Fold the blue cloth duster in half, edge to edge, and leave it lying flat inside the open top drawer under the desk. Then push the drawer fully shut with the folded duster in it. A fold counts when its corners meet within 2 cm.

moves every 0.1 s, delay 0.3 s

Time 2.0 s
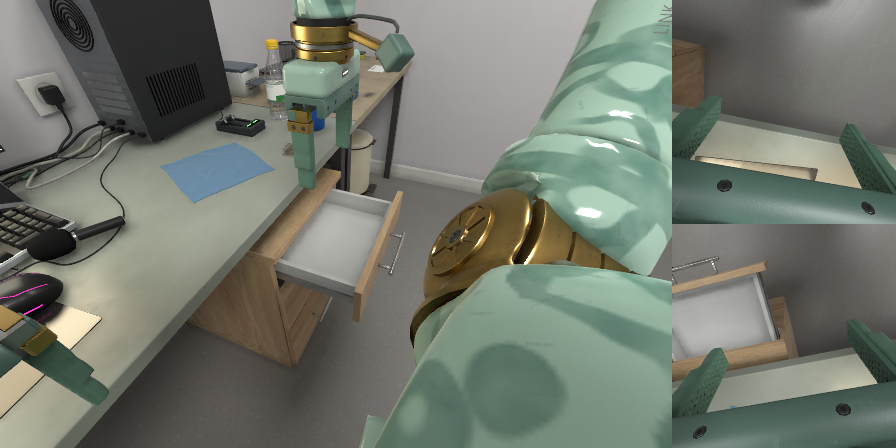C541 R498550342500600500462500407110e570491335 L451557259499600500462499407110e419505195

hold
R496501504501501501500 L499500500500498499500
R489503511503503504500 L498500501501494498500
R480505519504506506500 L496501503502489496500
R472506527506507509500 L494501505503485495500
R467508532507508510500 L492501506504483494500
R466508533508509511500e484513519 L492501506504483494500
R465508534508510511500 L492501505504482493500
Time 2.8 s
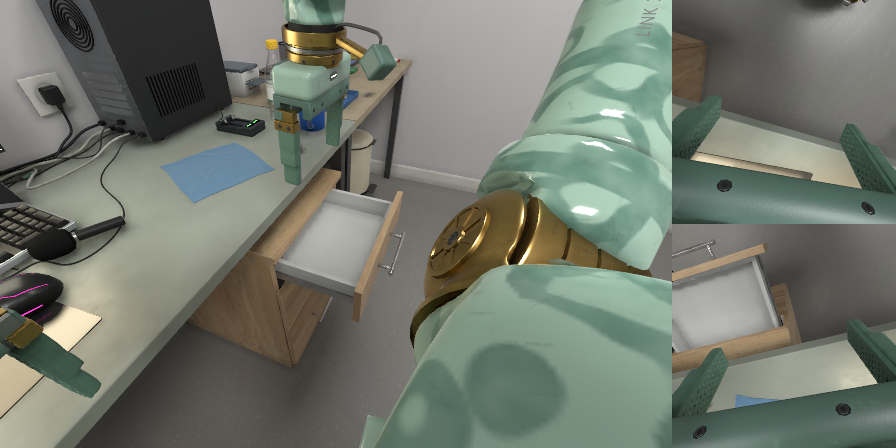C541 R490552350493600505456501410110e566493339 L449558261504600502476503403110e417508194

R464508535509510512500 L493501505503482493500
R464508535509510512500 L492501506503483494500
R465507535509509512500 L492501506504483494500
R465507534508509512500 L492501506504482494500
R466507533508509512500 L492501506504482493500
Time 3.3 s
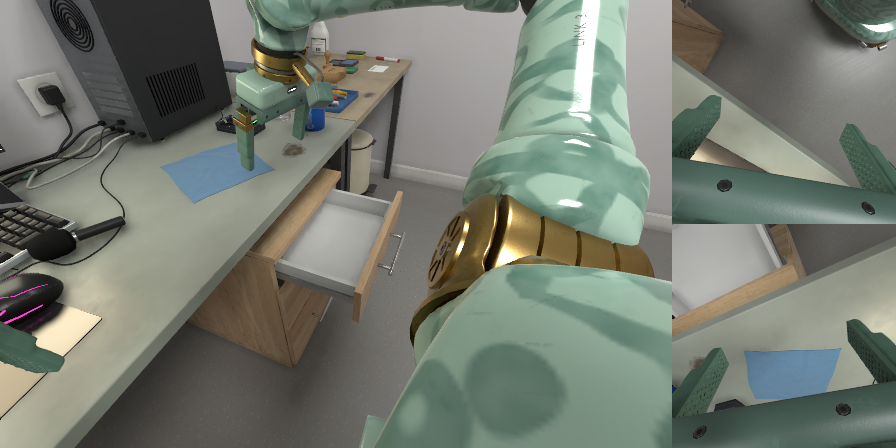C541 R472557368476595521440503420110e557498347 L444559264514598511508510401110e413515190

R471505528507507510500 L493501505503485494500
R477503522506506508500 L495500504502488496500
R485501514504504505500 L497499502502493498500
R494500506 L499500501501497499500
hold
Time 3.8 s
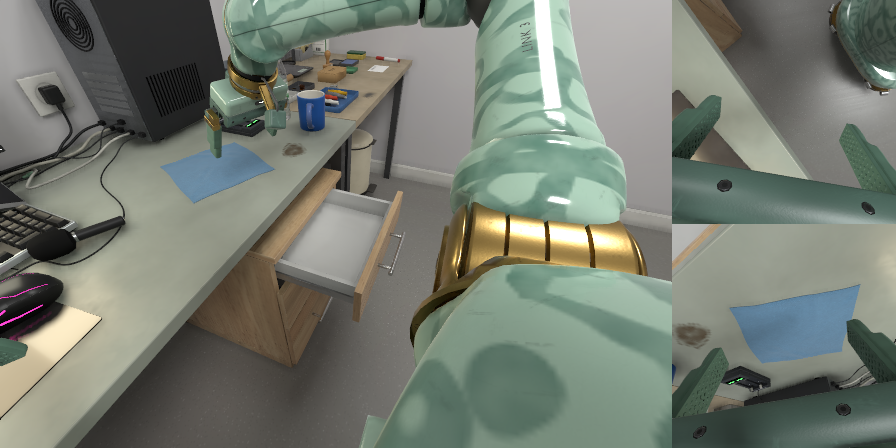C541 R456560383465586536429500430110e546500352 L441559267519596522538514408110e411521186

R501499500501500501500
L501499499
R500499499
hold
hold
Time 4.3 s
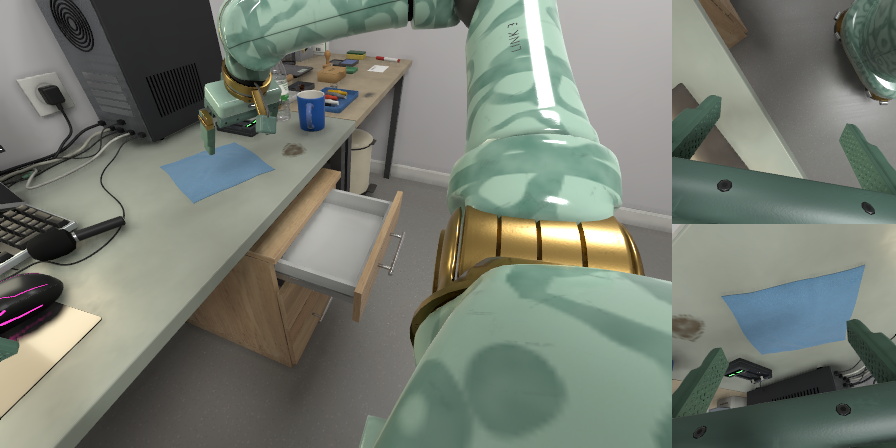C541 R454560385464585539428500431110e545500352 L440560267519595523540514409110e411522186

hold
R501498500 L501499499
hold
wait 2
R494505505500500500460
R485512512500500500460
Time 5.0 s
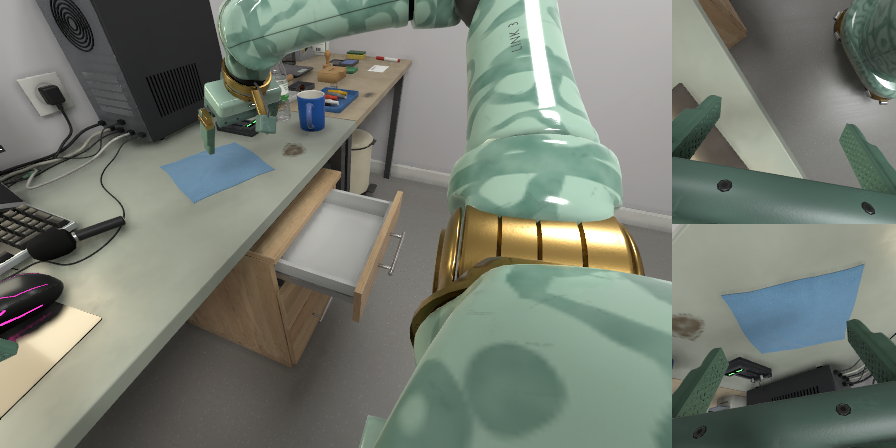C541 R454560385464585539428500431110e545500352 L440559267519595523540514409110e411522186

R475520520500500500460
R468524525500501500485
R465527528
R465527527
R471527522
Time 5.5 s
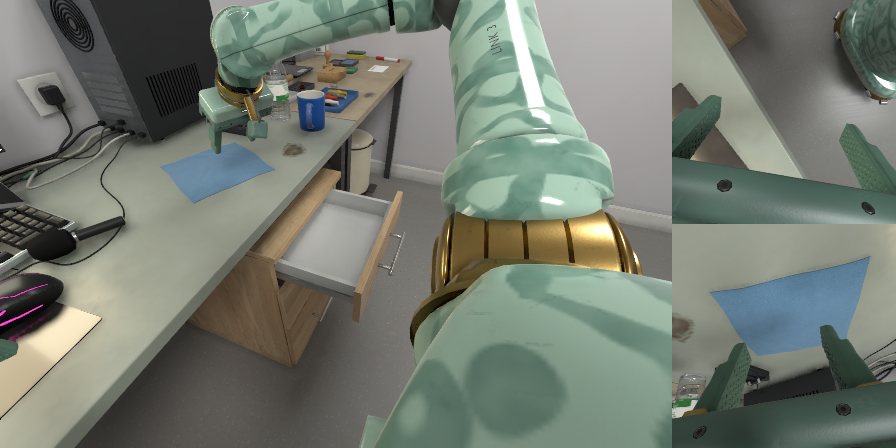C541 R447566391464585538427500431056e532502354 L440559267519595523540514409110e411521186

R479526517 L501499500
R488521511
R494515506
R498507502
hold
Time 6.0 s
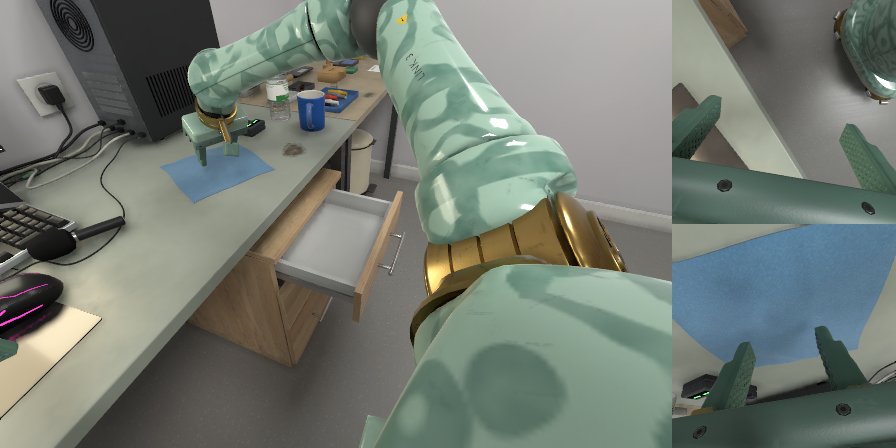C541 R433581403465585538426500432056e514510355 L440559267519595523540514409110e411521186

R501499499500500501500
hold
hold
R500500500
R500501500
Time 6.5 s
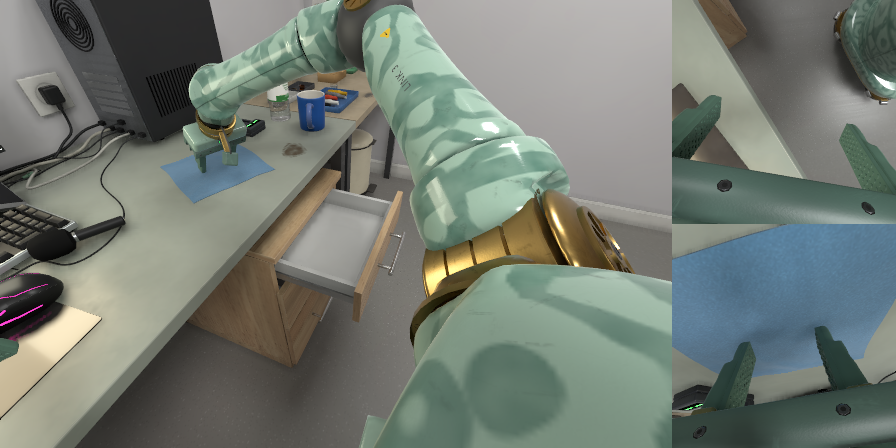C541 R432584404464585539426500432056e513511356 L440559267519595523540514409110e411521186

R500503500
R501505500
R501505499
R500505499
R501499500
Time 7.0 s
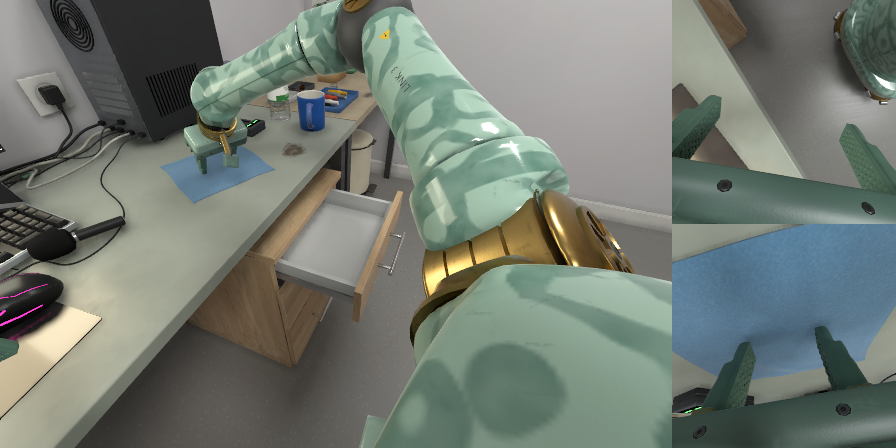C541 R432586404464585539426500432056e513512356 L440559267519595523540514409110e411521186

R501499500
hold
hold
hold
hold
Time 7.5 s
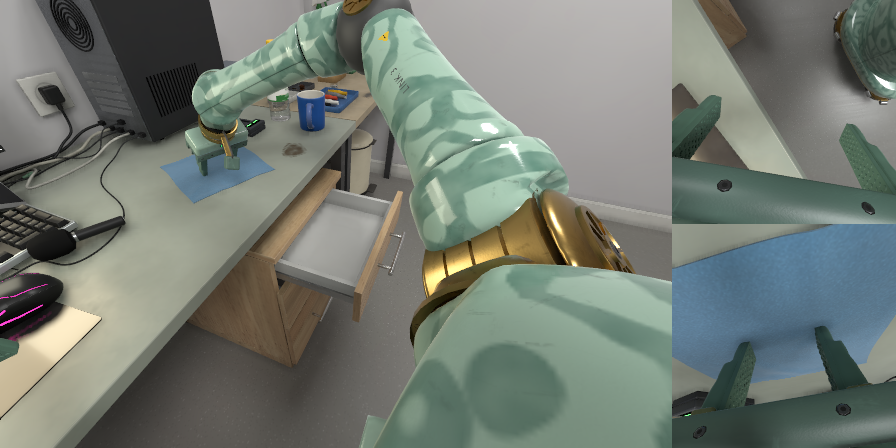C541 R432586404464585539426499432056e513512356 L440559267519595523540514409110e411522186

hold
R500501500
R500502500
R501503500
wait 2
R505503491500497498500 L499500503501497499460
R510503481499494498500 L498501507501492497500
R517504470498490497500 L496502512502488495500
R521505462498488496500 L495503516503485494500
